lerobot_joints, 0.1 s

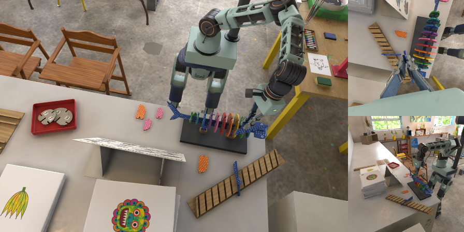R joints -64 51 -77 76 41 82 59, 560 182 287, 9 -15 -98, -91 -42 -1, 5. Torso joints 425. Base. Camera 1120 -94 1100, -55 -1 -83, -15 98 9
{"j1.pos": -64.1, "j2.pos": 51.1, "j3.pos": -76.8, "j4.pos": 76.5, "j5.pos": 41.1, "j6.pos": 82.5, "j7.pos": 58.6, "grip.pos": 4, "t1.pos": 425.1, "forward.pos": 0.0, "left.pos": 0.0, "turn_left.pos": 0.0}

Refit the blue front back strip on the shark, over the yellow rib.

{"j1.pos": -68.9, "j2.pos": 51.1, "j3.pos": -82.5, "j4.pos": 83.5, "j5.pos": 41.0, "j6.pos": 84.3, "j7.pos": 69.1, "grip.pos": 0, "t1.pos": 424.5, "forward.pos": 0.0, "left.pos": -0.2, "turn_left.pos": 0.0}
